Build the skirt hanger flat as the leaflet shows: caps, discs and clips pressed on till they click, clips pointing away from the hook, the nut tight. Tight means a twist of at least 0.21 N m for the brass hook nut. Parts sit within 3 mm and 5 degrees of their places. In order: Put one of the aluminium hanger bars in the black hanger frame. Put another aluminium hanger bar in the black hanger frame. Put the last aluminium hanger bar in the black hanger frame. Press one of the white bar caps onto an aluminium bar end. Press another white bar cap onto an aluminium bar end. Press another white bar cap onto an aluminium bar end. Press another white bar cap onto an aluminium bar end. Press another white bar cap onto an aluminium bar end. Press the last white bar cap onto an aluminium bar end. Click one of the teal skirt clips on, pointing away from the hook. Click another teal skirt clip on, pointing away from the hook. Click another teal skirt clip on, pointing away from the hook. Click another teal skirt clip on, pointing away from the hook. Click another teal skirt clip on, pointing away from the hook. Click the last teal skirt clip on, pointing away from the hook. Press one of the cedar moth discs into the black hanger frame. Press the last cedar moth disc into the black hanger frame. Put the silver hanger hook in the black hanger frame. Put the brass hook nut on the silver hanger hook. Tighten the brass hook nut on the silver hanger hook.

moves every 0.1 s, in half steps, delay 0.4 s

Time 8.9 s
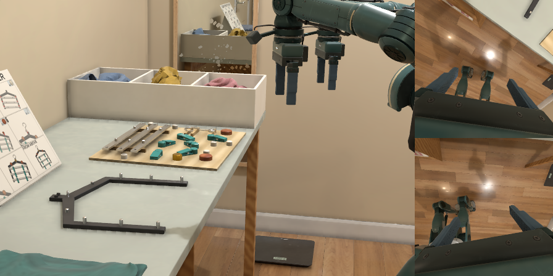C515 R591587744500600501490499599110e662541768 L550578639501600500490500599110e600535585

hold
R500496500 L500496500
R500484500e500484500 L500484500e500484500
R500466500e500466500 L500466500e500466500
R500452500e500454500 L500452500e501454502
R500446500e499452498 L500446500e501454504
R500450500e499454498 L500450500e501456502
R500454500e500456500 L500454500e500456500
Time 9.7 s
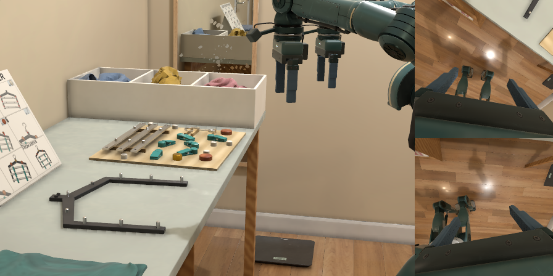C515 R591585744500600501490499599110e662540768 L550576639501600500490500599110e600534585

R500458500e500458500 L500458500e500456500
R500458500e500458500 L500458500e500458500
R500460500e500458500 L500460500e500458500
R500466500e501460502 L500466500e499460496
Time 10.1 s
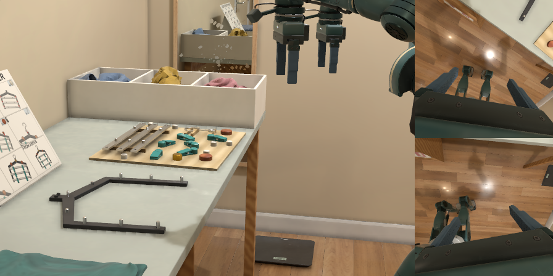C515 R591574744500600501490499599110e662530767 L550565639501600500489500599110e600525586

R500480500e500470504 L500478500e498468494
hold
hold
hold
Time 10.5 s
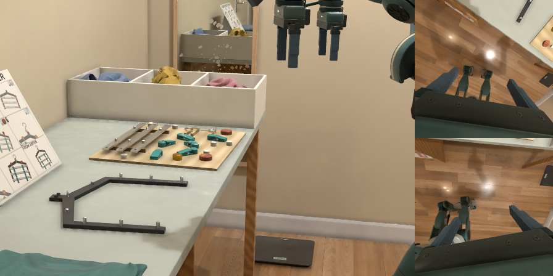C515 R591565744500600501490499599110e662521767 L550557639501600500489500599110e600516586

hold
hold
B502499500
B509497500
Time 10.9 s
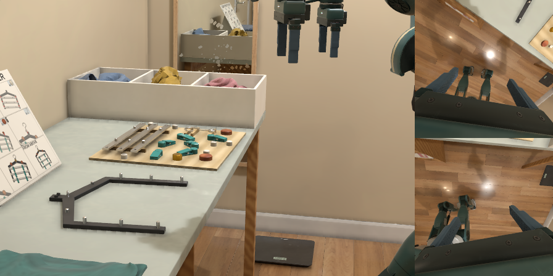C515 R591564744500600501490499599110e662517768 L550555639501600500489500599110e600512585

B519494500
B529491500
B539488500
R498500501 B547485500
B554483500
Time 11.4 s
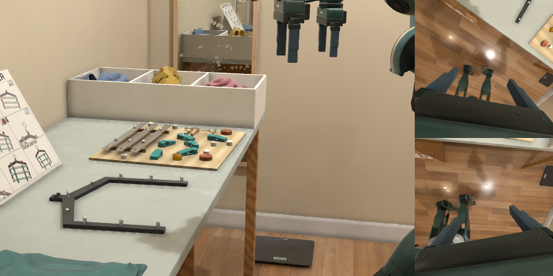C515 R590564744500600501490499599110e661517768 L549555640500600500489500599110e599512585

B560481500
B564480500
B567479500
B567479500
